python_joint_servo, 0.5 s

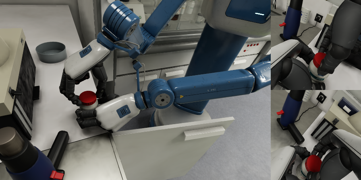R joints 24 24 -2 103 0 -98 41, 764 -469 1008, 1 1 -100, 74 -68 0, 50, tips 19 30 176, 34 100 178, 9 102 178, -15 61 79, -31 59 72. L joints 57 -12 -84 48 45 -15 82, 762 -470 942, -16 -82 -56, -98 19 0, 56, tips 20 -28 176, 34 -104 178, 8 -105 179, -15 -61 79, -31 -59 72. Torso joints 517. Camera 1076 -204 1411, -71 -21 -67, -38 92 11
right.servo_j([0.421, 0.416, -0.043, 1.794, 0.000, -1.703, 0.721])
right.gripper.move(0.050)
right.move_thumb(0.019, 0.030, 0.176)
right.move_index(0.034, 0.100, 0.178)
right.move_middle(0.009, 0.102, 0.178)
right.move_ring(-0.015, 0.061, 0.079)
right.move_little(-0.031, 0.059, 0.072)
left.servo_j([1.000, -0.209, -1.473, 0.841, 0.781, -0.254, 1.432])
left.gripper.move(0.056)
left.move_thumb(0.020, -0.028, 0.176)
left.move_index(0.034, -0.104, 0.178)
left.move_middle(0.008, -0.105, 0.179)
left.move_ring(-0.015, -0.061, 0.079)
left.move_little(-0.031, -0.059, 0.072)
torso.move(0.517)

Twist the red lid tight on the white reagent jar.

right.servo_j([0.424, 0.412, -0.045, 1.791, -0.012, -1.711, 0.734])
right.gripper.move(0.055)
right.move_thumb(0.020, 0.027, 0.176)
right.move_index(0.034, 0.104, 0.178)
right.move_middle(0.009, 0.105, 0.178)
left.servo_j([0.978, -0.213, -1.434, 0.842, 0.717, -0.269, 1.458])
left.gripper.move(0.041)
left.move_thumb(0.029, -0.066, 0.166)
left.move_index(0.031, -0.082, 0.172)
left.move_middle(0.008, -0.085, 0.172)
left.move_ring(-0.015, -0.062, 0.079)
